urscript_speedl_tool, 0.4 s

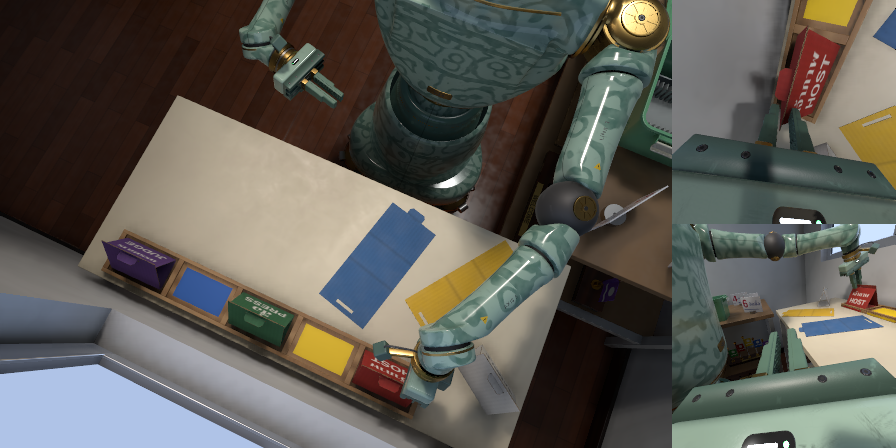R 0 931 489, 77 1 -64, -63 -9 -77, 12. L 140 953 -83, -15 91 -38, 37 41 83, 16. Base. Camera 1062, 0 97 23, 100 0 0

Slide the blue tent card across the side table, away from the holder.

speedl(in_tool([0.000, 0.000, 0.000, 0.00, 0.00, 0.00]), a=5) # right
rq_move(228) # right
speedl(in_tool([-0.001, -0.001, -0.026, 0.00, 0.00, 0.00]), a=5) # left
rq_move(219) # left
set_base([0.000, 0.000, 0.000])
